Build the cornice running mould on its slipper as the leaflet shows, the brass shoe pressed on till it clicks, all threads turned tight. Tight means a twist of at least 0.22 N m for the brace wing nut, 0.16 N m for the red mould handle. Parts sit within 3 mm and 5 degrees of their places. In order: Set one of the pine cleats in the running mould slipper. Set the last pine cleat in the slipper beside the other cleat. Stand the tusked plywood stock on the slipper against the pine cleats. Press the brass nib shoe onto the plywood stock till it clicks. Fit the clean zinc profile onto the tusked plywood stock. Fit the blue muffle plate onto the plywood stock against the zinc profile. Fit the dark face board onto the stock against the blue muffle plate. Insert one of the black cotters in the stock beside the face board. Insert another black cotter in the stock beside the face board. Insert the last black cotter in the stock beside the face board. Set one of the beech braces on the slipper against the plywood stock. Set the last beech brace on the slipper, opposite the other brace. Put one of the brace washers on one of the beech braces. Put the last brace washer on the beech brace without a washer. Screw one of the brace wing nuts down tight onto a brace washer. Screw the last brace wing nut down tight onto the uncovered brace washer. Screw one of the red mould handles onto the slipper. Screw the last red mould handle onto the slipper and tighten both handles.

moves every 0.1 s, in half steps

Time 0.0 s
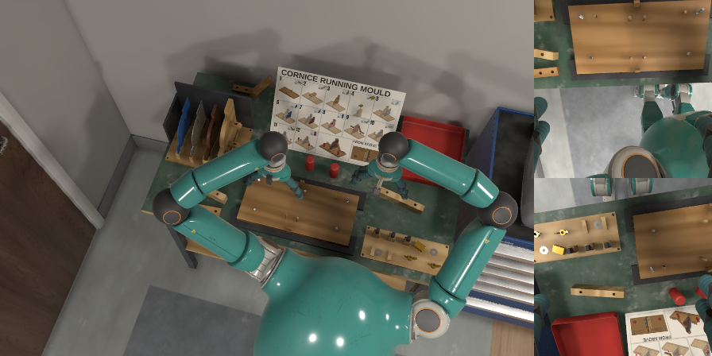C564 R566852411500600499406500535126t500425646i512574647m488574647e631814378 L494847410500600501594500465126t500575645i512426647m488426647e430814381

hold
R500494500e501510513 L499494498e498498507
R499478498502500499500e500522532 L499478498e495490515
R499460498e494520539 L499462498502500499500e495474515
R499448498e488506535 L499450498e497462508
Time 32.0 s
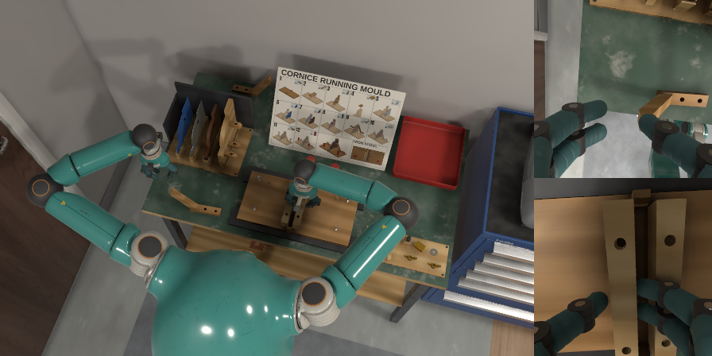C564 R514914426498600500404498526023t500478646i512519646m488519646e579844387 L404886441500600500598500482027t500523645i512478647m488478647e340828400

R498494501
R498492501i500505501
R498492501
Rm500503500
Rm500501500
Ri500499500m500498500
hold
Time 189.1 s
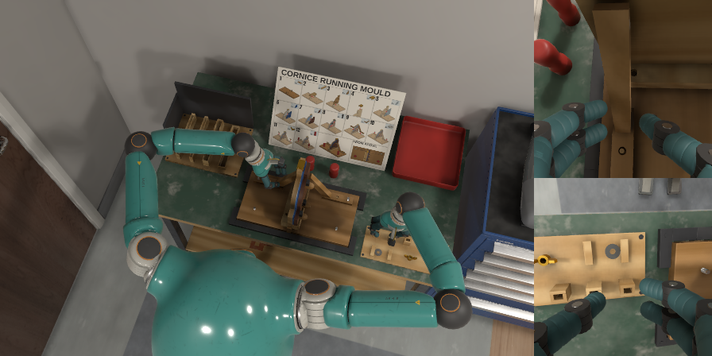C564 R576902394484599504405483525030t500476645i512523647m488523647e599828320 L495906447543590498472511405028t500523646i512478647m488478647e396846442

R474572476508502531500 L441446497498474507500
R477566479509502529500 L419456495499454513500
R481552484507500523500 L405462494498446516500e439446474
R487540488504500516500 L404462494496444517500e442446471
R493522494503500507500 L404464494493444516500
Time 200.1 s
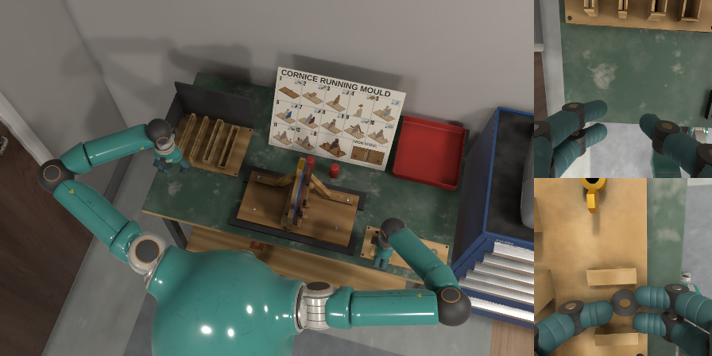C564 R577929386499600500473500404015t500483630i512517631m488514630e601835323 L413886445500600500596500474028t500523646i512478647m488478647e347826409

Rm500495500
Ri500501500m500495500
Rm500495500
Rm500496501
Rm500496501
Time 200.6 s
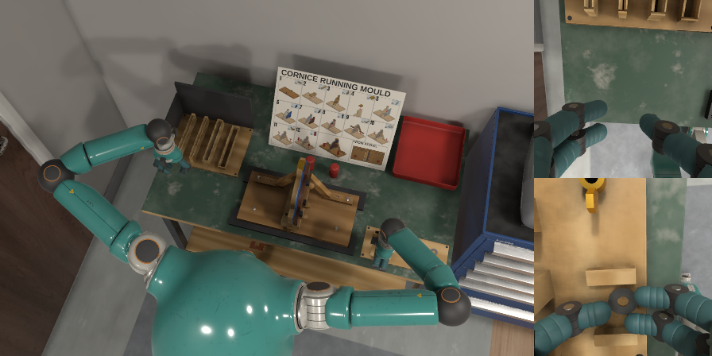C564 R577929386499600500473500404013t500482629i512517630m488508630e601835323 L413886445500600500596501474028t500523646i512478647m488478647e347826409

Rm500496501
Rt500503500i500499500m500500499
Rt500505499i500497499m500500499
Ri500497500
hold
hold
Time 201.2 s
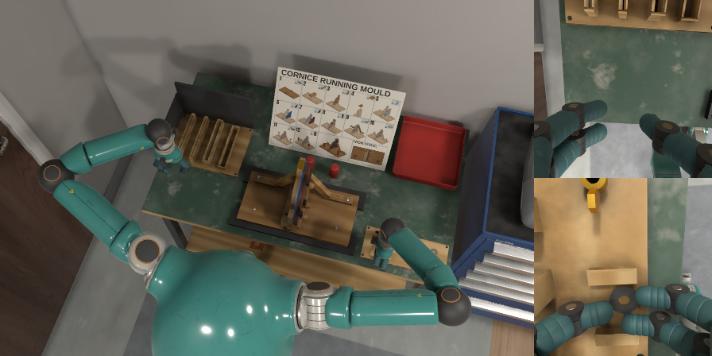C564 R577929386499600500473500404011t500484629i512517630m488506629e601835323 L413886445500600500596500474028t500523646i512478647m488478647e347826409

R500498500m500499500
R500490500
R500484500i500495498
R499480498
R499478498
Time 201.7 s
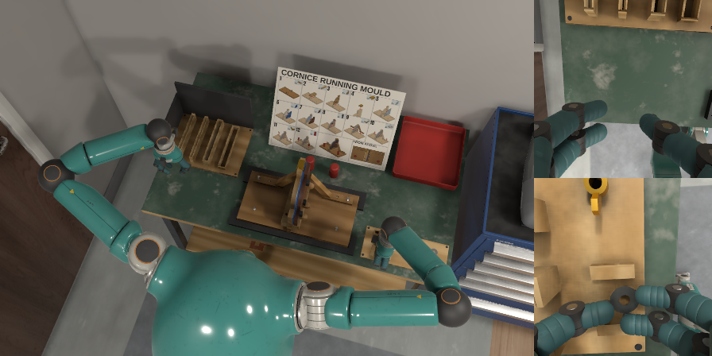C564 R577926386499600500473500404010t500484629i512518631m488505629e600834322 L413886445500600500596501474028t500523646i512478647m488478647e347826409

R500478500
R501484502 L500500500
R500494500
hold
hold
R495484510
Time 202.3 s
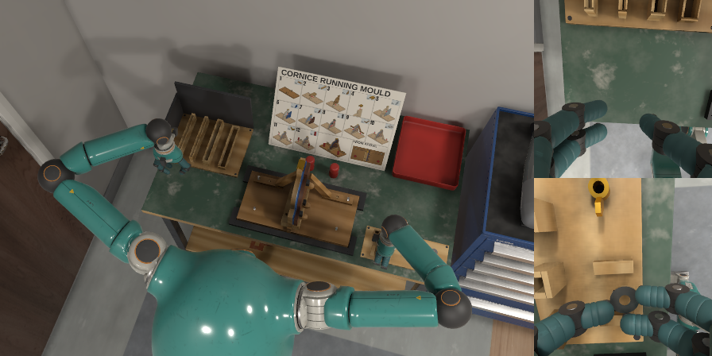C564 R577923386499600500473500404010t500484629i512518631m488505629e600832321 L413886445500600500596501474028t500523646i512478647m488478647e347826409

R488466524
R474460551497500499500
R461464571e512542570
R453470584497500499500e508552593
R454476586497500499500e499550599
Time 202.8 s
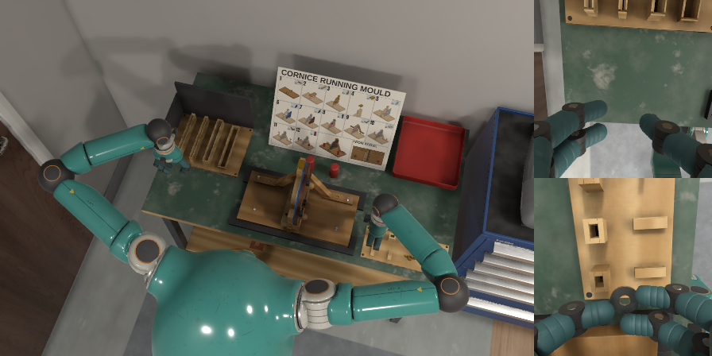C564 R569914400500600499474499404010t500484629i512517631m488505629e602840335 L413886445500600501596501474028t500523646i512478647m488478647e347826409

R453482584497500499500
R453482584497500499500
R449482586497500499500
R453484584497500499500
R458498574497500499500
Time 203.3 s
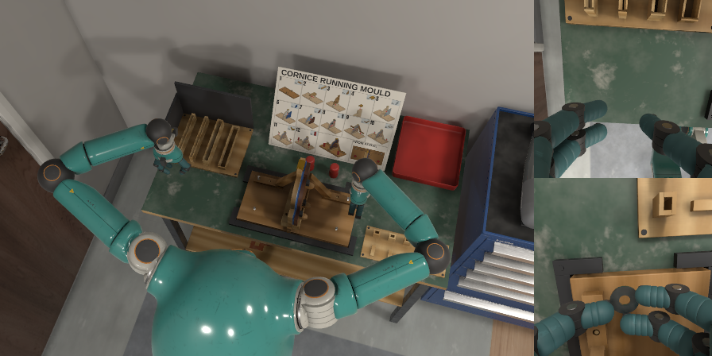C564 R556909423500600495474496404010t500484629i512517631m488505629e596851362 L413886445499600500596501474028t500523646i512478647m488478647e347826409

R464516561
R478532538499500498500
R493538516
R499526503
Rt500503499i500494497
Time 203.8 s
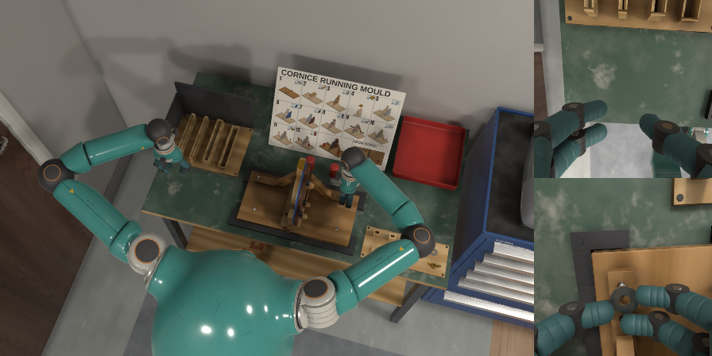C564 R551915432502600494474494404010t500484629i512517631m488505629e591856372 L413886445500600500596501474028t500523646i512478647m488478647e347826409

hold
hold
R501504502503500501500
R503508501505500502500
R503508501505500502500
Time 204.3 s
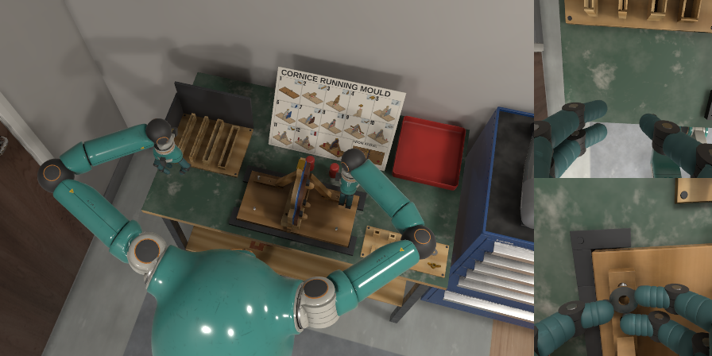C564 R551916432501600496474496404010t500484630i512517631m488505629e591857371 L413886445500600500596501474028t500523646i512478647m488478647e347826409

R500506500
R500504500
hold
hold
hold
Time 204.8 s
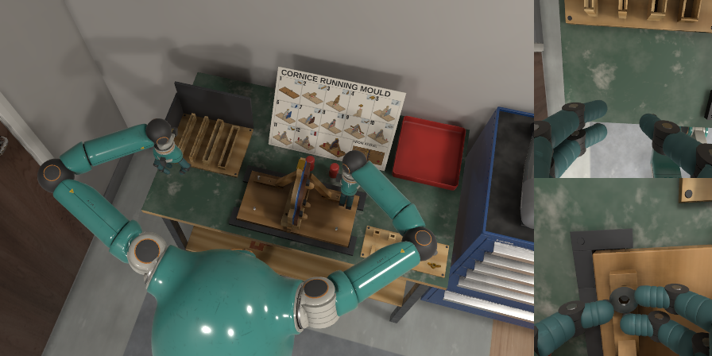C564 R551917433500600497474497404010t500484630i512517631m488505629e592857371 L413886445500600500596501474028t500523646i512478647m488478647e347826409

R499502498504500500500
R499504498507502502500
R499504498
R500504500501500502500
R500506500
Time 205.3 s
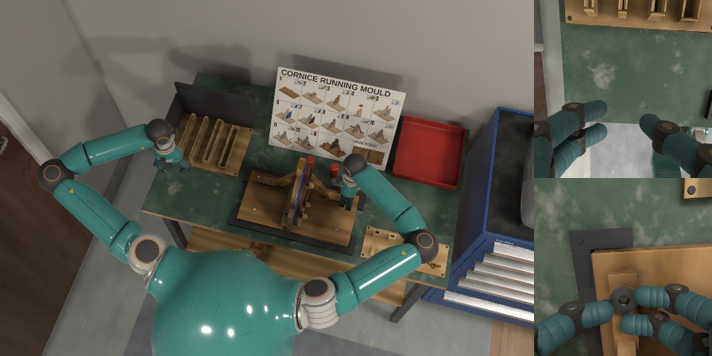C564 R551918432499600500473500404010t500484630i512517631m488505629e593857369 L413886445500600500596501474028t500523646i512478647m488478647e347826409

R500508500
R500510500
R500510500
R500510500
R500508500
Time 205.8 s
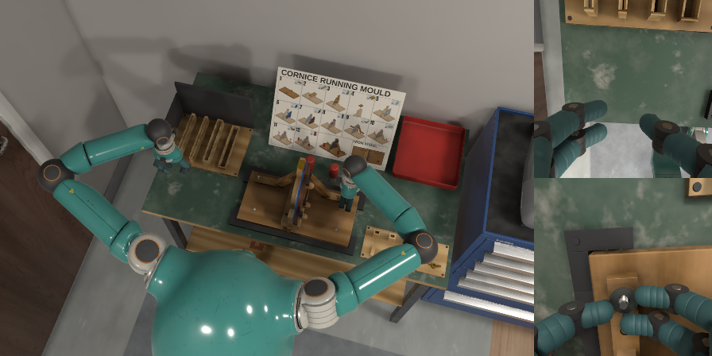C564 R551921432499600500473500404010t500484630i512517631m488505629e593858369 L413886445500600500596501474028t500523646i512478647m488478647e347826409

R500504500
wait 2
Rt500502499i500497499
R500500500t500501500i500499500
Rt500498500i500502500m500502500
Rt500497500i500503500m500503500
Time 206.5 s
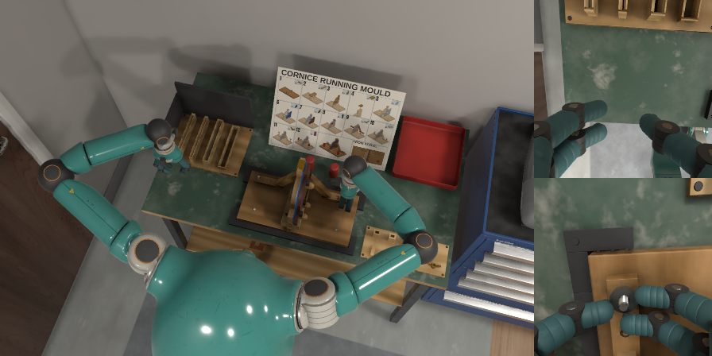C564 R551921432499600500473500404010t500484630i512517631m488505629e593859369 L413886445500600500596501474028t500523646i512478647m488478647e347826409

Rt500495500i500505500m500506500
Rt500492500i500508500m500516501
Rt500494500i500505500
Ri500501500
Rm500505501
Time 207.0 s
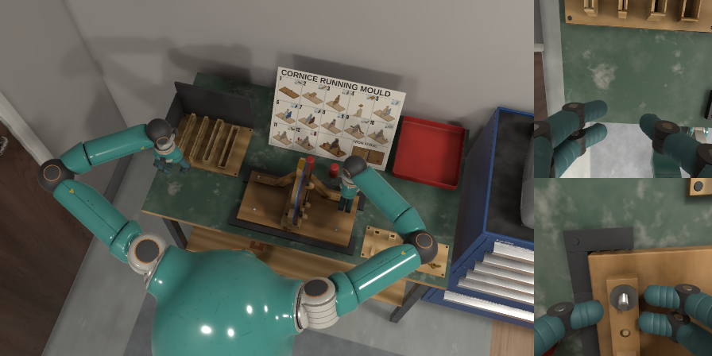C564 R551921432499600500473500404029t500476630i512524631m488520630e593859369 L413886445500600500596501474028t500523646i512478647m488478647e347826409

hold
hold
Rt500501500m500501500
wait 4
R500486500
R503470497500502500500
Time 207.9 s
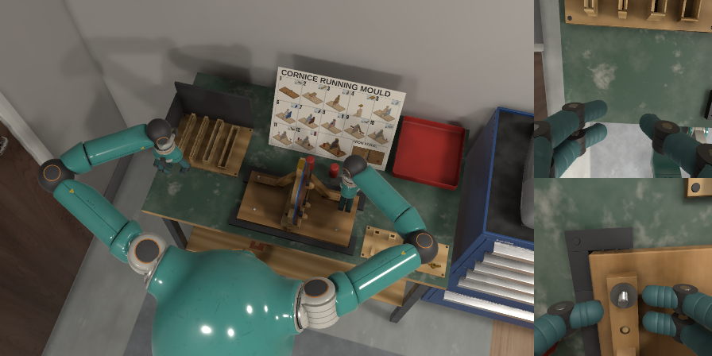C564 R551919432499600500473500404030t500476630i512523631m488523631e593858369 L413886445500600500596501474028t500523646i512478647m488478647e347826409

R521464488500514500500
R543468473500528500500e522468462
R565478458500542500500
R579488448500552500500
R582494447500554500500
